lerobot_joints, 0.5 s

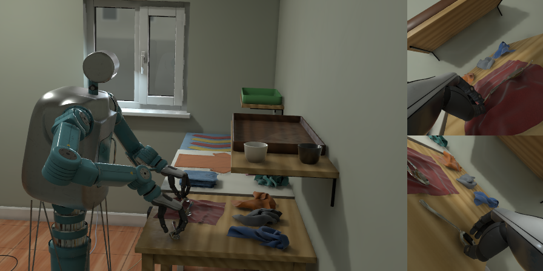R joints 42 78 -58 127 30 -49 59, 458 -317 38, 7 1 -100, 99 13 7, 26, tips 15 26 124, 22 67 125, 4 67 125. L joints 36 28 -64 126 -12 -77 68, 463 43 39, 31 -17 -94, -94 10 -33, 0, tips 18 -34 125, 25 -46 124, 4 -50 125. Torso joints 224. Base. Camera 613 -1930 710, -4 98 -21, 100 4 4
{"right_j1.pos": 42.4, "right_j2.pos": 78.4, "right_j3.pos": -57.9, "right_j4.pos": 127.4, "right_j5.pos": 30.0, "right_j6.pos": -48.6, "right_j7.pos": 58.9, "right_grip.pos": 27, "right_thumb_x.pos": 15.0, "right_thumb_y.pos": 26.0, "right_thumb_z.pos": 124.2, "right_index_x.pos": 21.5, "right_index_y.pos": 66.8, "right_index_z.pos": 125.1, "right_middle_x.pos": 3.9, "right_middle_y.pos": 67.5, "right_middle_z.pos": 125.2, "left_j1.pos": 35.9, "left_j2.pos": 28.2, "left_j3.pos": -63.7, "left_j4.pos": 125.8, "left_j5.pos": -12.4, "left_j6.pos": -77.1, "left_j7.pos": 67.6, "left_grip.pos": 0, "left_thumb_x.pos": 17.8, "left_thumb_y.pos": -34.2, "left_thumb_z.pos": 124.7, "left_index_x.pos": 25.2, "left_index_y.pos": -45.6, "left_index_z.pos": 124.0, "left_middle_x.pos": 3.9, "left_middle_y.pos": -49.5, "left_middle_z.pos": 124.8, "t1.pos": 223.6, "forward.pos": 0.0, "left.pos": 0.0, "turn_left.pos": 0.0}

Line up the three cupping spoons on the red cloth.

{"right_j1.pos": 40.5, "right_j2.pos": 76.4, "right_j3.pos": -58.8, "right_j4.pos": 124.4, "right_j5.pos": 27.1, "right_j6.pos": -46.3, "right_j7.pos": 58.9, "right_grip.pos": 27, "right_thumb_x.pos": 14.9, "right_thumb_y.pos": 26.1, "right_thumb_z.pos": 124.3, "right_index_x.pos": 21.5, "right_index_y.pos": 67.4, "right_index_z.pos": 125.8, "right_middle_x.pos": 3.9, "right_middle_y.pos": 66.9, "right_middle_z.pos": 125.4, "left_j1.pos": 33.2, "left_j2.pos": 27.5, "left_j3.pos": -64.3, "left_j4.pos": 123.9, "left_j5.pos": -17.0, "left_j6.pos": -76.0, "left_j7.pos": 70.5, "left_grip.pos": 0, "left_thumb_x.pos": 16.8, "left_thumb_y.pos": -54.2, "left_thumb_z.pos": 117.7, "left_index_x.pos": 20.2, "left_index_y.pos": -38.6, "left_index_z.pos": 121.0, "left_middle_x.pos": 4.9, "left_middle_y.pos": -43.5, "left_middle_z.pos": 122.8, "t1.pos": 223.6, "forward.pos": 0.0, "left.pos": 0.0, "turn_left.pos": 0.0}
